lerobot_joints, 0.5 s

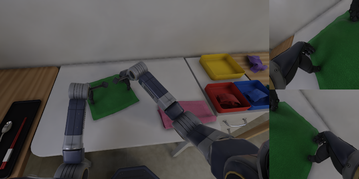R joints 1 43 -37 65 19 -63 9, 620 -1 777, 3 1 -100, 91 41 3, 60, tips 15 10 124, 21 84 125, 4 85 125, -13 85 122, -28 87 109. L joints -6 19 1 94 -15 -78 22, 543 197 777, 2 1 -100, -95 -31 -2, 60, tips 15 -9 124, 21 -84 125, 4 -84 125, -12 -85 122, -28 -87 109. Torso joints 515. Base. Head -6 52. Camera 107 -7 1370, 62 -6 -78, -10 -100 0
{"right_j1.pos": 1.4, "right_j2.pos": 43.4, "right_j3.pos": -37.0, "right_j4.pos": 65.0, "right_j5.pos": 19.1, "right_j6.pos": -62.7, "right_j7.pos": 9.0, "right_grip.pos": 62, "right_thumb_x.pos": 15.1, "right_thumb_y.pos": 9.7, "right_thumb_z.pos": 123.9, "right_index_x.pos": 20.9, "right_index_y.pos": 84.4, "right_index_z.pos": 125.4, "right_middle_x.pos": 4.1, "right_middle_y.pos": 84.5, "right_middle_z.pos": 125.0, "right_ring_x.pos": -12.6, "right_ring_y.pos": 85.2, "right_ring_z.pos": 121.7, "right_little_x.pos": -27.7, "right_little_y.pos": 86.8, "right_little_z.pos": 109.3, "left_j1.pos": -6.2, "left_j2.pos": 18.8, "left_j3.pos": 0.5, "left_j4.pos": 94.5, "left_j5.pos": -14.8, "left_j6.pos": -77.6, "left_j7.pos": 22.0, "left_grip.pos": 63, "left_thumb_x.pos": 15.1, "left_thumb_y.pos": -8.8, "left_thumb_z.pos": 124.5, "left_index_x.pos": 21.0, "left_index_y.pos": -84.2, "left_index_z.pos": 125.0, "left_middle_x.pos": 4.0, "left_middle_y.pos": -84.0, "left_middle_z.pos": 124.9, "left_ring_x.pos": -12.5, "left_ring_y.pos": -84.7, "left_ring_z.pos": 121.7, "left_little_x.pos": -27.8, "left_little_y.pos": -86.8, "left_little_z.pos": 109.3, "t1.pos": 515.3, "forward.pos": 0.0, "left.pos": 0.0, "turn_left.pos": 0.0, "pan.pos": -5.6, "tilt.pos": 51.5}

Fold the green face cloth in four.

{"right_j1.pos": 1.3, "right_j2.pos": 43.4, "right_j3.pos": -37.0, "right_j4.pos": 64.5, "right_j5.pos": 19.1, "right_j6.pos": -62.3, "right_j7.pos": 8.9, "right_grip.pos": 53, "right_thumb_x.pos": 15.2, "right_thumb_y.pos": 14.1, "right_thumb_z.pos": 124.3, "right_index_x.pos": 20.9, "right_index_y.pos": 79.0, "right_index_z.pos": 125.5, "right_middle_x.pos": 4.1, "right_middle_y.pos": 80.1, "right_middle_z.pos": 125.0, "right_ring_x.pos": -12.6, "right_ring_y.pos": 79.7, "right_ring_z.pos": 121.7, "right_little_x.pos": -27.7, "right_little_y.pos": 82.3, "right_little_z.pos": 109.3, "left_j1.pos": -6.1, "left_j2.pos": 18.7, "left_j3.pos": 0.5, "left_j4.pos": 93.9, "left_j5.pos": -14.8, "left_j6.pos": -77.1, "left_j7.pos": 22.1, "left_grip.pos": 53, "left_thumb_x.pos": 15.0, "left_thumb_y.pos": -13.6, "left_thumb_z.pos": 124.4, "left_index_x.pos": 21.0, "left_index_y.pos": -79.2, "left_index_z.pos": 126.0, "left_middle_x.pos": 3.9, "left_middle_y.pos": -79.5, "left_middle_z.pos": 125.4, "left_ring_x.pos": -12.4, "left_ring_y.pos": -79.3, "left_ring_z.pos": 121.7, "left_little_x.pos": -27.9, "left_little_y.pos": -82.2, "left_little_z.pos": 109.3, "t1.pos": 514.5, "forward.pos": 0.0, "left.pos": -0.3, "turn_left.pos": 0.0, "pan.pos": -5.6, "tilt.pos": 51.5}
